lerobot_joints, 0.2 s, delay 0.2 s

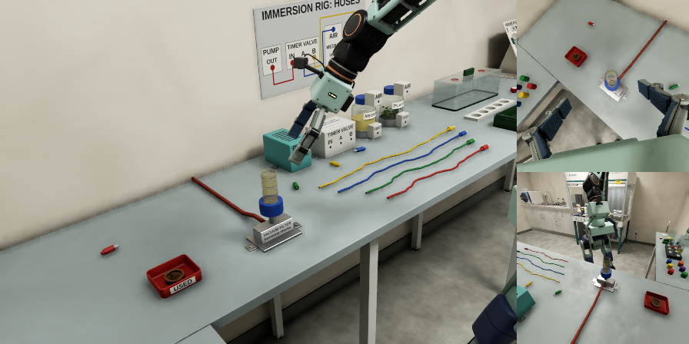R joints -9 14 -43 117 53 33 108, 532 -194 248, 56 0 -83, 0 -100 0, 138. Torso joints 396. Base. Camera 528 673 607, 9 -90 -43, -99 -5 -10
{"j1.pos": -8.8, "j2.pos": 14.0, "j3.pos": -42.9, "j4.pos": 117.1, "j5.pos": 53.4, "j6.pos": 33.4, "j7.pos": 108.0, "grip.pos": 100, "t1.pos": 395.7, "forward.pos": 0.0, "left.pos": 0.0, "turn_left.pos": 0.0}

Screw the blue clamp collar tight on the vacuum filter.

{"done": true}
